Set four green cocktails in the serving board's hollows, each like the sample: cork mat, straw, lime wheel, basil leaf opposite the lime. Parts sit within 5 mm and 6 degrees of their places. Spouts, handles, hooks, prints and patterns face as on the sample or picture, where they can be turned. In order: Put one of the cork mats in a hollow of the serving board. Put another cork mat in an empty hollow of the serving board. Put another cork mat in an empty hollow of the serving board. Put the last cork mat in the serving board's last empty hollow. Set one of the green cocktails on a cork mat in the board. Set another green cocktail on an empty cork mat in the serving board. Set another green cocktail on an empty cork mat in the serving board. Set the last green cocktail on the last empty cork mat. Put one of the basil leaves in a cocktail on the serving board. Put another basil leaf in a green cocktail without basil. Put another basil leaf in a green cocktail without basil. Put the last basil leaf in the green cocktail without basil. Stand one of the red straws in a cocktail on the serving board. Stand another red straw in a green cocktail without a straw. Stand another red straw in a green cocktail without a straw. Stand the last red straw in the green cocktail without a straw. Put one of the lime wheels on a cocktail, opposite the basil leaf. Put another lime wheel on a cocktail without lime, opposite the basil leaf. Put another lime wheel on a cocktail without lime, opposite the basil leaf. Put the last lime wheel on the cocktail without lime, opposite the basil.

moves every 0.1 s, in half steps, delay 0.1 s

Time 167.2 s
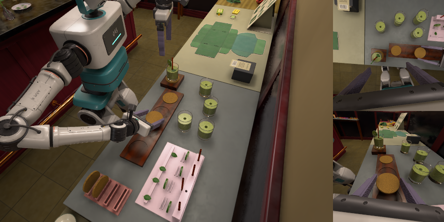C550 R482673390544554572583505445084e387603320 L496615447500600500478500403128e495560521

R511510525503494488500
R507510514
R503506508
hold
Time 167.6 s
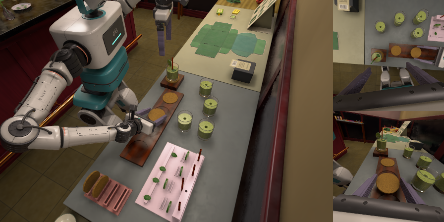C550 R484675395545550575586500449084e394603319 L496615447500600500478500403128e495560521

R499500502
hold
hold
R508504512
R516510527
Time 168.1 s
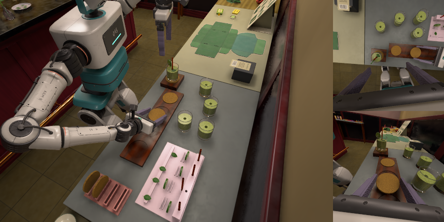C550 R484676396545550574586500448084e395603319 L495615447500600500478500403128e495560521

R521514536
R521516536
R514514524
R507510510498500499514
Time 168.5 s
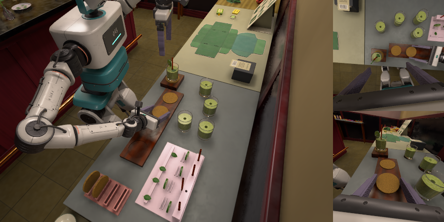C550 R488679403544550575586500449084e404604319 L496615447500600500478500403128e495560521

R501506503
R500502500500500500500
hold
hold
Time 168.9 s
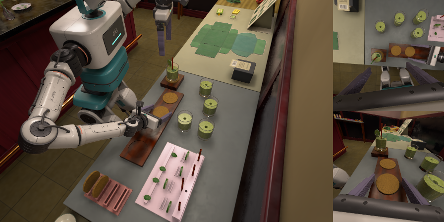C550 R488680404544550574586500449097e406605319 L496615447500600500478500403128e495560521

hold
R501498498
R499486497
R495474491498502504500e476494500
R488468477497508512500e457490498
